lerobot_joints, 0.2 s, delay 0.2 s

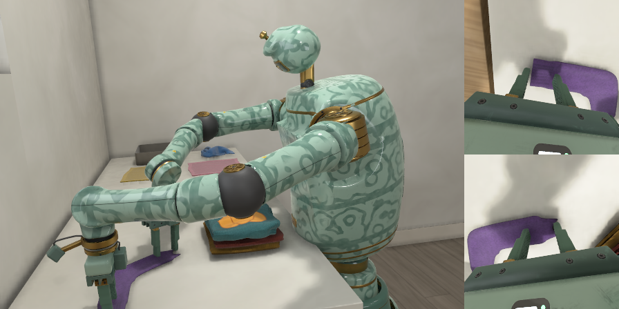R joints 101 -9 -106 64 -112 86 -80, 526 98 824, 6 3 -100, -78 -62 -7, 45. L joints 91 41 -86 64 -124 98 -3, 623 328 824, 1 -4 -100, 6 -100 4, 44. Torso joints 239. Base. Camera 400 1085 1282, -6 -97 -22, -99 8 -6
{"right_j1.pos": 101.2, "right_j2.pos": -8.9, "right_j3.pos": -106.3, "right_j4.pos": 64.0, "right_j5.pos": -111.6, "right_j6.pos": 85.7, "right_j7.pos": -80.4, "right_grip.pos": 41, "left_j1.pos": 91.3, "left_j2.pos": 40.7, "left_j3.pos": -86.2, "left_j4.pos": 63.8, "left_j5.pos": -123.9, "left_j6.pos": 98.4, "left_j7.pos": -3.5, "left_grip.pos": 40, "t1.pos": 239.0, "forward.pos": 0.0, "left.pos": 0.0, "turn_left.pos": 0.0}

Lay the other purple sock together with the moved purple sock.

{"right_j1.pos": 100.7, "right_j2.pos": -9.1, "right_j3.pos": -106.5, "right_j4.pos": 63.7, "right_j5.pos": -111.8, "right_j6.pos": 85.3, "right_j7.pos": -80.3, "right_grip.pos": 41, "left_j1.pos": 90.6, "left_j2.pos": 40.5, "left_j3.pos": -86.1, "left_j4.pos": 63.6, "left_j5.pos": -123.9, "left_j6.pos": 97.6, "left_j7.pos": -3.1, "left_grip.pos": 40, "t1.pos": 238.9, "forward.pos": 0.0, "left.pos": 0.1, "turn_left.pos": 0.0}
